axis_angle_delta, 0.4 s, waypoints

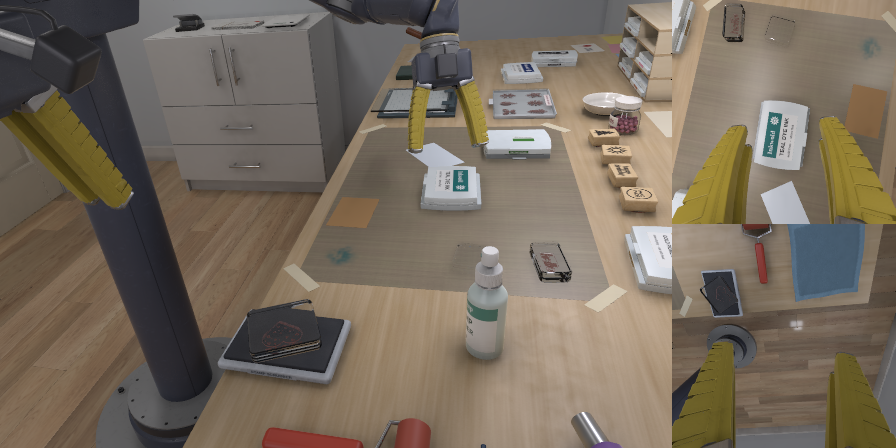R 652 -405 264, 0 0 -100, 19 -98 0, 110. L 671 234 92, 25 -34 -90, -79 -61 1, 85. Camera 1021 -518 447, -54 67 -51, 81 58 -10

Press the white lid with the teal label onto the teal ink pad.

right position: 0.0 0.0 0.0
left position: -2.4 0.0 2.7; rotation: 0.31 0.82 -0.49 0.3; gripper: 10.0
